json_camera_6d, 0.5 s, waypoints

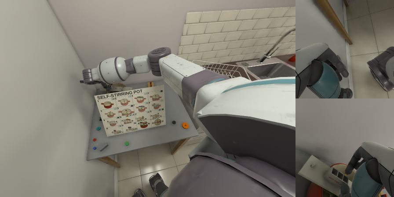R -314 -102 884, 21 57 79, 15 -82 55, 15, tips 24 32 133, 26 82 135, 9 54 86. L -201 748 644, 27 84 47, 53 28 -80, 30, tips 21 -33 153, 30 -83 154, 6 -83 155. Base. Head -36 51. Camera 1532, 0 -63 -78
{"right": {"position": [-0.314, -0.102, 0.884], "rotation": [-0.966, -0.001, 0.259, 0.149, -0.820, 0.553], "gripper": 0.015, "thumb": [0.024, 0.032, 0.133], "index": [0.026, 0.082, 0.135], "middle": [0.009, 0.054, 0.086]}, "left": {"position": [-0.201, 0.748, 0.644], "rotation": [0.805, -0.464, 0.369, 0.528, 0.278, -0.802], "gripper": 0.030, "thumb": [0.021, -0.033, 0.153], "index": [0.030, -0.083, 0.154], "middle": [0.006, -0.083, 0.155]}, "base": [0.000, 0.000, 0.000], "head": [-0.628, 0.891]}

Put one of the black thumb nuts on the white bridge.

{"right": {"position": [-0.291, -0.127, 0.861], "rotation": [-0.966, -0.002, 0.258, 0.149, -0.820, 0.553], "gripper": 0.020, "thumb": [0.024, 0.030, 0.133], "index": [0.025, 0.085, 0.135], "middle": [0.009, 0.055, 0.092]}, "left": {"position": [-0.200, 0.748, 0.644], "rotation": [0.805, -0.464, 0.369, 0.528, 0.278, -0.802], "gripper": 0.030, "thumb": [0.021, -0.033, 0.153], "index": [0.030, -0.084, 0.155], "middle": [0.006, -0.083, 0.155]}, "base": [0.000, 0.000, 0.000], "head": [-0.628, 0.891]}
